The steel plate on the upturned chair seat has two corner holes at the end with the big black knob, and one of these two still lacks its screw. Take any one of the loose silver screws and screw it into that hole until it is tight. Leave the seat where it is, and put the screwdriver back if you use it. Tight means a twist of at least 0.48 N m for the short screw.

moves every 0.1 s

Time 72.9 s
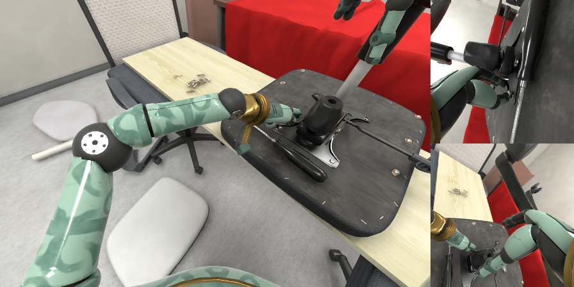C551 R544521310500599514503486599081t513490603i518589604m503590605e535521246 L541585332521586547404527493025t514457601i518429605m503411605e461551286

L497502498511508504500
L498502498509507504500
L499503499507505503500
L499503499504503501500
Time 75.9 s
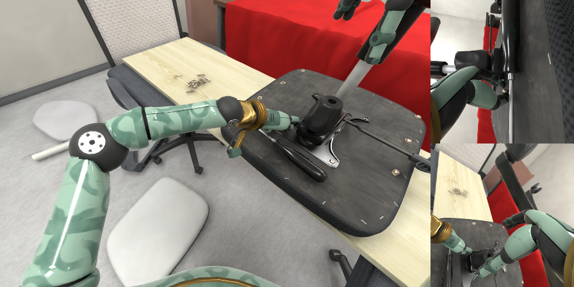C551 R544521310500599514503486599081t513490603i518589604m503590605e535521246 L540587332522579557403521507024t514457600i518429605m503411605e459552287

Li500508500
Li500507500
hold
Li500502500
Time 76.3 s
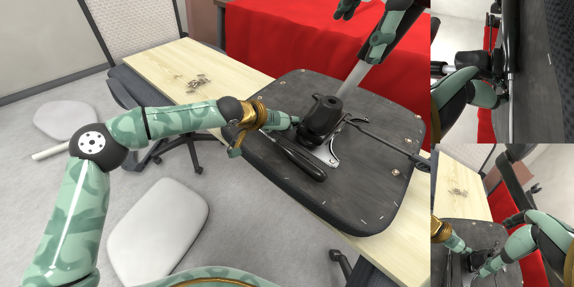C551 R544521310500599514503486599081t513490603i518589604m503590605e535521246 L540587332522579557403521507021t514457601i518436605m503411605e459552287

Li500502500
Lt501499499i500503500
Lt501498498
Lt501499498
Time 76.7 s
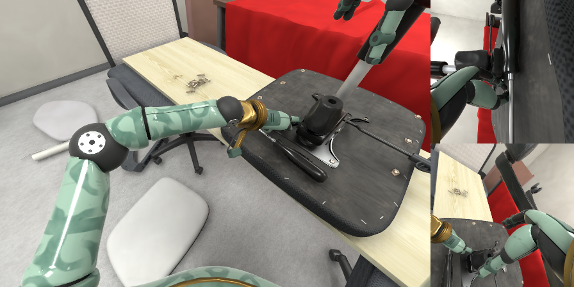C551 R544521310500599514503486599081t513490603i518589604m503590605e535521246 L540587332522579557403521507020t514457600i518437606m503411605e459552287

Lt501499498
Li500501499
Lt500501501i500499499
Lt499501502i500498499
Li500498500
L500499498
L500497498500499500500i500500501
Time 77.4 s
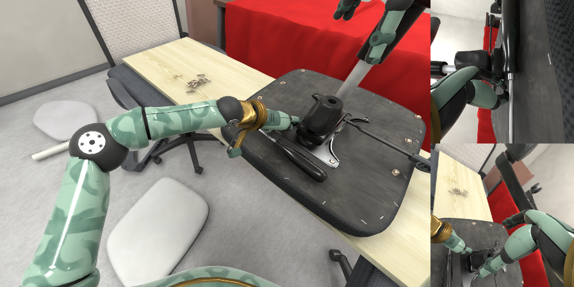C551 R544521310500599514503486599081t513490603i518589604m503590605e535521246 L540587332522579557403521507021t514457601i518437605m503411605e459552287

L499495497498498500500
L499493497494496500500
L500492496490492500500
L502493494487490499500
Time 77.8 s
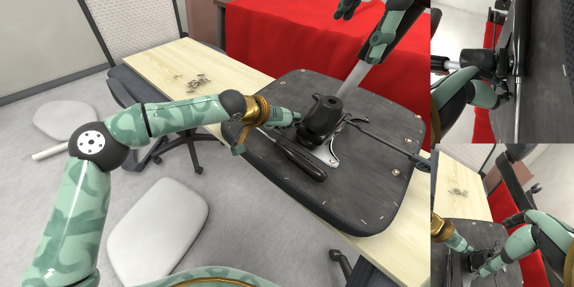C551 R544521310500599514503486599081t513490603i518589604m503590605e535521246 L540584331518584551402521498021t514457601i518437605m503411605e461550286

L502495494485489499500
L501496494485489499500
L501496495486490499500
L501497496487490500500
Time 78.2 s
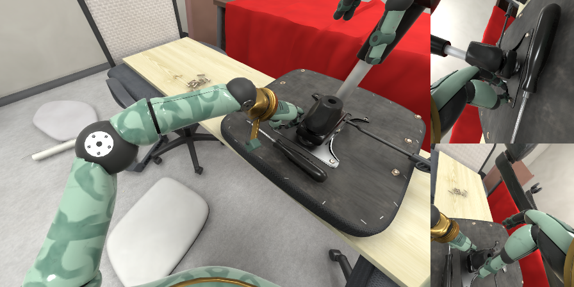C551 R544521310500599514503486599081t513490603i518589604m503590605e535521246 L541583329512593536404521480021t514457601i518437605m503411605e466548284

L500499497489492500500
L500499498493495499500
hold
L499500499499499500500
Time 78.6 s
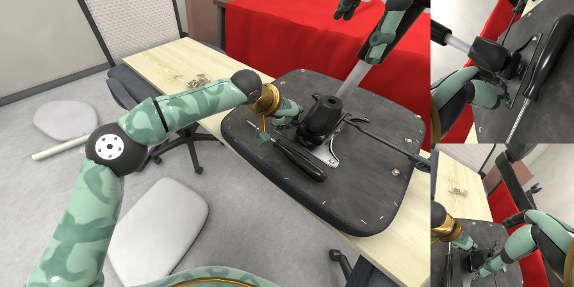C551 R544521310500599514503486599081t513490603i518589604m503590605e535521246 L541582328510597523407517468021t514457601i518437605m503411605e468548283

hold
hold
L497498503
L495495507
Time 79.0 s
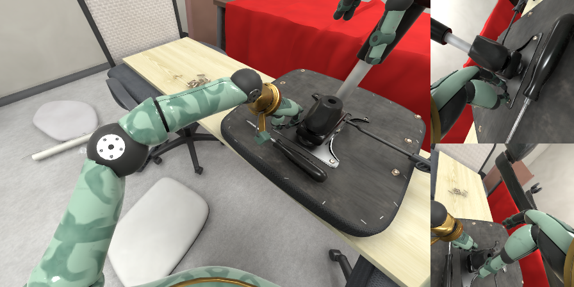C551 R544521310500599514503486599081t513490603i518589604m503590605e535521246 L541582328510597523407517467021t514457601i518437605m503411605e469549284

L494495510
L494495510
L495495508
L496497505
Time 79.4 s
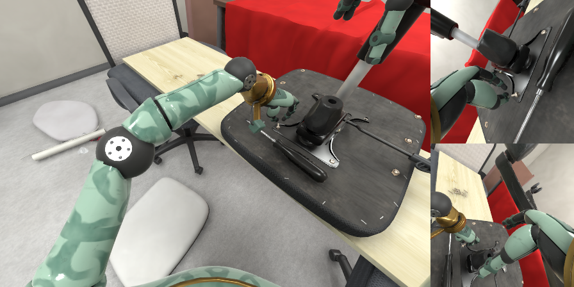C551 R544521310500599514503486599081t513490603i518589604m503590605e535521246 L539579333510597522407517467021t514457601i518437605m503411605e471551284

hold
hold
L499499499
hold
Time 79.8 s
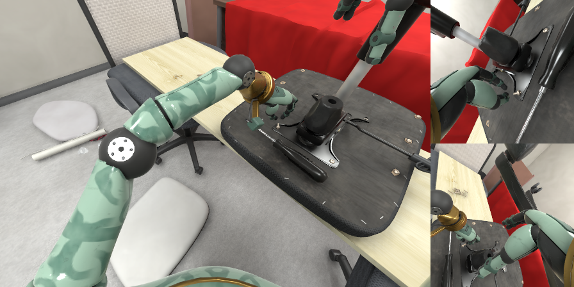C551 R544521309500599514503486599081t513490603i518589604m503590605e535521246 L539579334510597523407517467021t514457601i518437605m503411605e471551284

hold
Lt503490494i500493500m500491499
Lt505482487i500487500m500486497
Lt504484488m500487497
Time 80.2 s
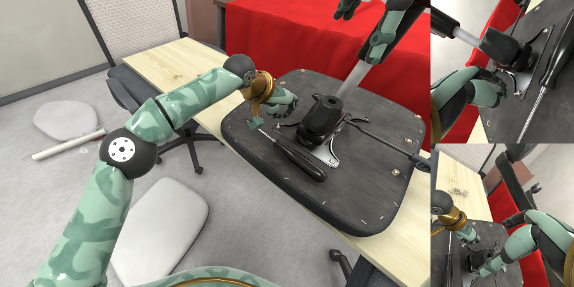C551 R544521309500599514503486599081t513490603i518589604m503590605e535521246 L539579334510597523407517467020t516449596i518431606m503403605e471551284

hold
hold
Li500499500
hold
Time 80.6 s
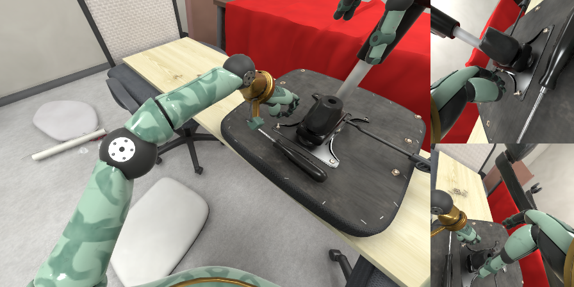C551 R544521309500599514503486599081t513490603i518589604m503590605e535521246 L539579334510597523407517467017t518440588i518424605m503396603e471551284

hold
hold
L499502498499498500500t499499500
L498504497497496500500
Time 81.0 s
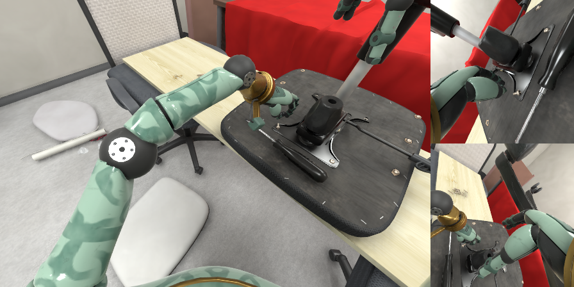C551 R544521309500599514503486599081t513490603i518589604m503590605e535521246 L539580333509597522408516465017t518440588i518424606m503396603e471551284

L498506496494494500500t499500500
L498507496493492499500t499501501
L498508495493492499500t499502502
L498508495493492500500t499503503
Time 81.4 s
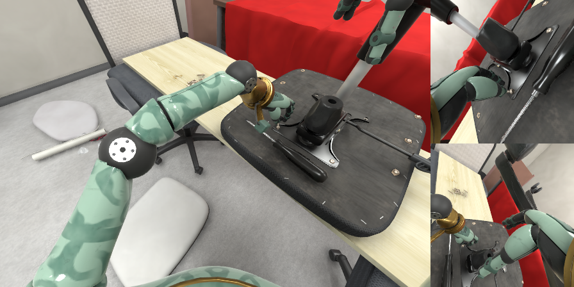C551 R544521310500599514503486599081t513490603i518589604m503590605e535521246 L538583332508599512413513453018t517441590i518424606m503396603e471551284

L499507496493493500500t499503503
L499505497495495500500t499503503
L498504497497496500500t499503503
L498503497498497500500t499503503
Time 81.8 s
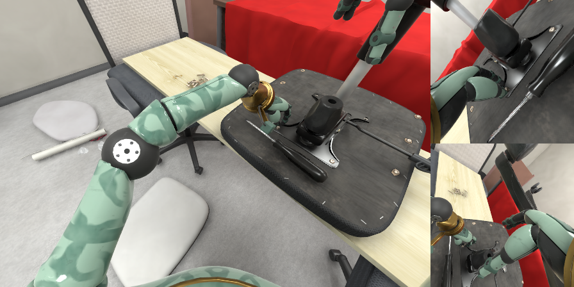C551 R544521309500599514503486599081t513490603i518589604m503590605e535521246 L538585331507600506416509446021t515444593i518424606m503396603e472551284

hold
hold
L499501498t499501501
L499502498500501499500e498505503
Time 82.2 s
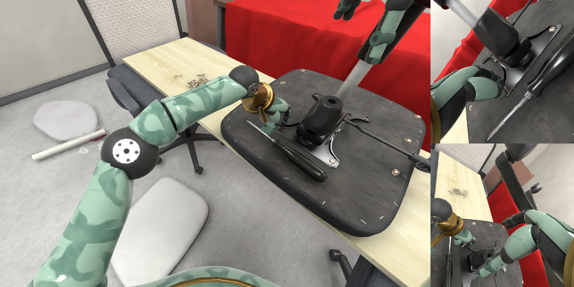C551 R544521310500599514503486599081t513490603i518589604m503590605e535521246 L538586331507600505417509445023t514446595i518424606m503396603e472551284

Lt500499500e498507504
L499501499t500499499
L499501500
L498500500t501499499
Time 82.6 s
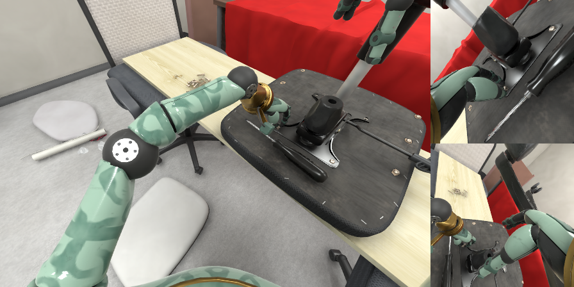C551 R544521309500599514503486599081t513490603i518589604m503590605e535521246 L538586331508600505416509446022t514445594i518424606m503396603e471552284

L497500500t501499499
L496500501t501499499
L496500501t500499499
L497500500
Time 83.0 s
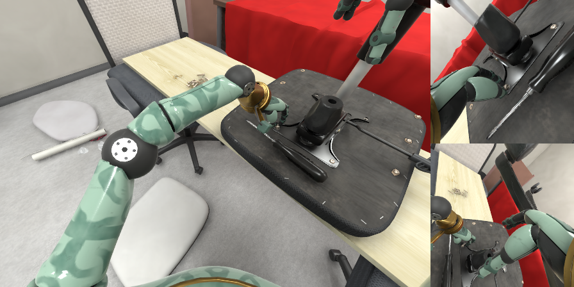C551 R544521309500599514503486599081t513490603i518589604m503590605e535521246 L537586332508600505416509446021t515444593i518424606m503396603e471552285

L497500500
L496500500
L496500500
L496500500t500501501
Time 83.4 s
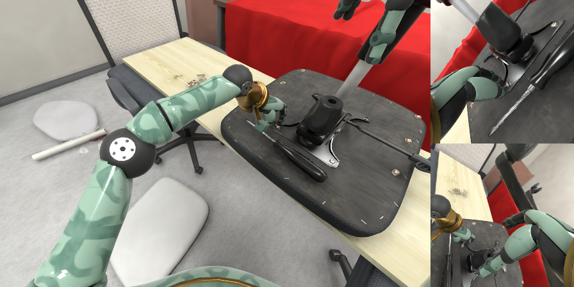C551 R544521309500599514503486599081t513490603i518589604m503590605e535521246 L536586332508600505416509446021t515444593i518424606m503396603e470552285

L496500500
L496500500
L496500499t499501501
L496501499
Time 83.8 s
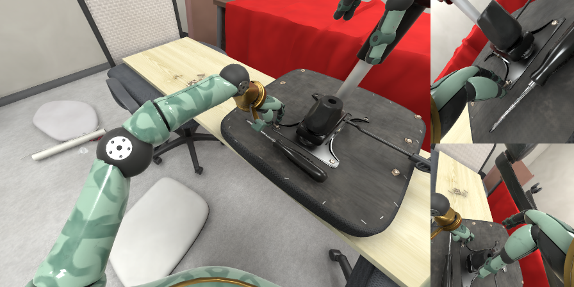C551 R544521309500599514503486599081t513490603i518589604m503590605e535521246 L535586333508600505416509446022t515445594i518424605m503396603e469552285

Lt499500500
L498500499
L498500499
Lt500499499i500500499
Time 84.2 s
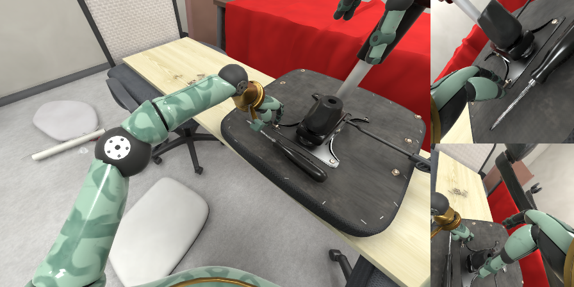C551 R544521309500599514503486599081t513490603i518589604m503590605e535521246 L534586333508600505416509446022t514445594i518423605m503396603e468552285

Lt501499499
Li500500499
Li500500501
Lt501500500i500500501
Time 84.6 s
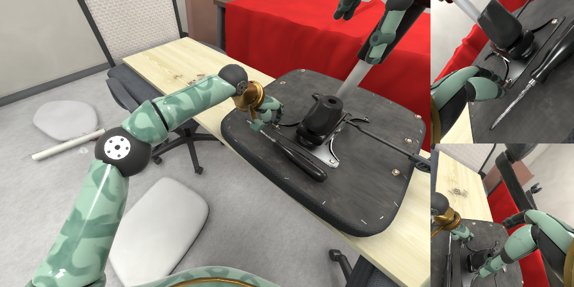C551 R544521309500599514503486599081t513490603i518589604m503590605e535521246 L534586333508600505416509446021t515444593i518423605m503396603e468552285

hold
hold
L498500499499499501500
L497500500t500501501
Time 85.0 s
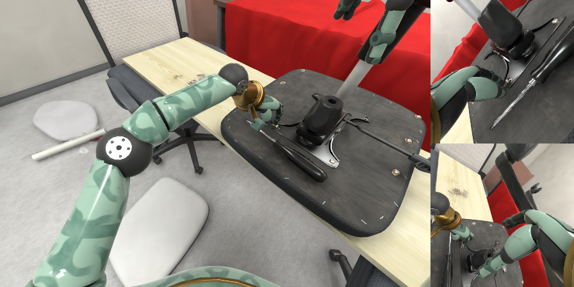C551 R544521309500599514503486599081t513490603i518589604m503590605e535521246 L534586333507600504417508445021t515444593i518423606m503396603e469552285

L496501500
L496501499
L496500499
L495500498
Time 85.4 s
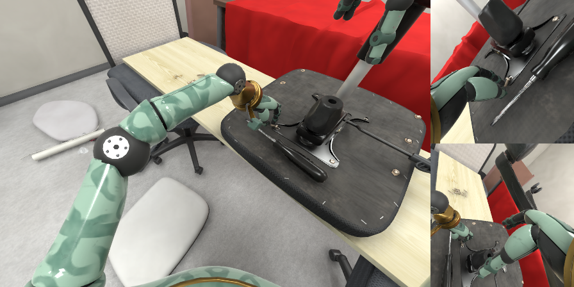C551 R544521309500599514503486599081t513490603i518589604m503590605e535521246 L532587333507600504417508445022t515445594i518424606m503396603e468552285

L496500497
L496500496
L497500496
L497500496
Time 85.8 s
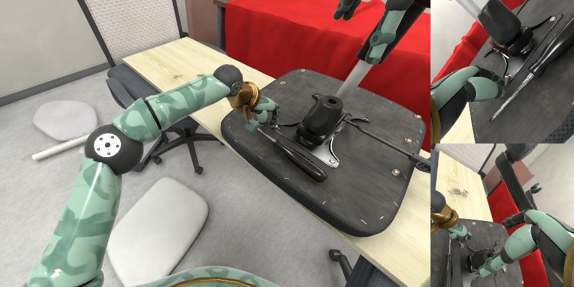C551 R544521309500599514503486599081t513490603i518589604m503590605e535521246 L531587332507600504417508445022t515445594i518424606m503396603e465551286

L497500495
L497500495
L498500496
L498500495
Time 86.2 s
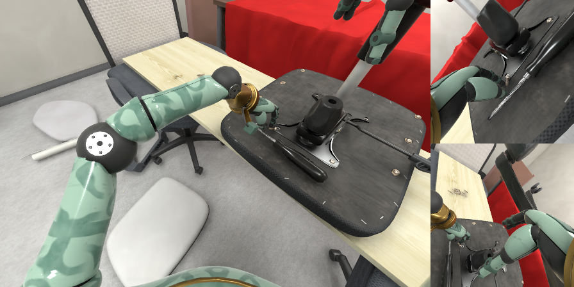C551 R544521309500599514503486599081t513490603i518589604m503590605e535521246 L531587331507600504417508445022t515445594i518424606m503396603e464550285

L498499495
L498499495
L499499495
L499500496
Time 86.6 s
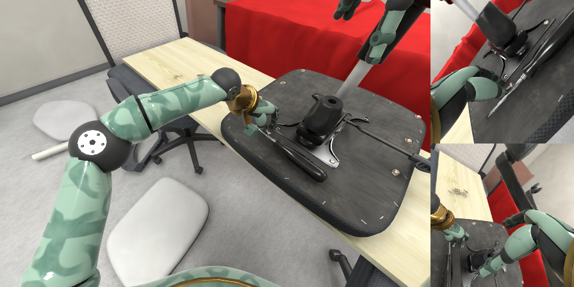C551 R544521309500599514503486599081t513490603i518589604m503590605e535521246 L530586329507600504417508445022t515445594i518424606m503396603e462549285

L500500496
L500500496
L500500496
hold
